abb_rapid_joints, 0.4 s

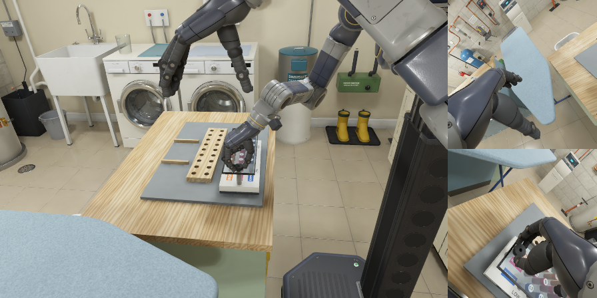R joints 16 24 -75 99 -3 -79 48, 415 45 112, -1 1 -100, 97 25 0, 19, tips 14 29 124, 24 63 126, 6 63 125, -10 43 56, -22 42 51. L joints 81 90 -48 106 87 -96 23, 419 362 471, 0 0 -100, -100 0 0, 96, tips 15 12 123, 21 -106 124, 4 -106 125, -13 -107 122, -28 -104 102. Torso joints 684. Base. Camera 321 817 627, 15 -85 -50, -99 -15 -5
T_ROB_R: MoveAbsJ [16.0,24.1,-74.6,98.6,-3.1,-78.7,48.3], vmax, fine, tool0;
T_ROB_R: g_MoveTo 19.3;
T_ROB_R: Set_thumb [13.8,28.5,123.7];
T_ROB_R: Set_index [23.8,62.8,125.6];
T_ROB_R: Set_middle [6.5,62.8,124.7];
T_ROB_R: Set_ring [-10.1,43.2,55.9];
T_ROB_R: Set_little [-21.9,41.8,51.1];
T_ROB_L: MoveAbsJ [81.4,90.2,-48.5,105.9,86.5,-96.1,22.6], vmax, fine, tool0;
T_ROB_L: g_MoveTo 96.0;
T_ROB_L: Set_thumb [15.1,12.0,123.1];
T_ROB_L: Set_index [21.1,-105.7,124.2];
T_ROB_L: Set_middle [4.0,-106.2,125.3];
T_ROB_L: Set_ring [-12.5,-106.9,121.5];
T_ROB_L: Set_little [-28.1,-104.4,102.2];
Set_torso [684.3];
Set_base [0.0,0.0,0.0];

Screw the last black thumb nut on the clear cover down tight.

T_ROB_R: MoveAbsJ [-10.0,29.8,-59.8,87.2,-12.1,-102.9,87.6], vmax, fine, tool0;
T_ROB_R: g_MoveTo 4.5;
T_ROB_R: Set_thumb [19.1,49.1,116.8];
T_ROB_R: Set_index [22.2,51.0,121.7];
T_ROB_R: Set_middle [6.1,54.3,121.1];
T_ROB_R: Set_ring [-10.4,42.6,56.1];
T_ROB_R: Set_little [-21.2,40.9,51.8];
T_ROB_L: MoveAbsJ [81.3,90.2,-48.5,106.0,86.5,-96.1,22.7], vmax, fine, tool0;
Set_base [0.1,0.1,0.0];
